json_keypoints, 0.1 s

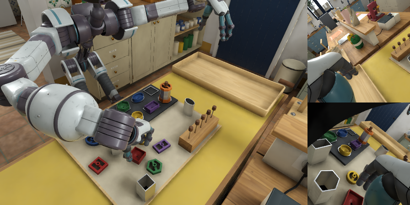R 841 -257 62, 0 1 -100, -32 95 1, 64, tips 21 16 154, 30 100 155, 6 101 155. L 674 323 295, 0 0 -100, -100 4 0, 119, tips 21 14 152, 30 -130 154, 6 -130 154. Camera 1202 -523 651, -56 52 -64, 66 75 4
{"right": {"points": [841.4, -258.0, 181.5, 855.0, -296.9, 61.2, 827.8, -217.1, 61.9], "thumb": [21.4, 15.7, 153.7], "index": [29.9, 100.1, 154.8], "middle": [5.8, 100.6, 155.0]}, "left": {"points": [674.0, 322.6, 415.0, 604.6, 325.7, 294.9, 743.5, 319.9, 295.0], "thumb": [21.5, 13.6, 151.9], "index": [29.9, -129.6, 153.6], "middle": [5.8, -130.1, 154.5]}}

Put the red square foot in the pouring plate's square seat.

{"right": {"points": [840.7, -257.5, 177.7, 854.2, -296.3, 57.6, 827.5, -217.6, 57.9], "thumb": [21.3, 17.3, 153.7], "index": [29.9, 99.2, 154.8], "middle": [5.8, 99.1, 155.0]}, "left": {"points": [673.5, 322.8, 415.1, 604.2, 325.9, 295.0, 743.1, 320.1, 295.2]}}
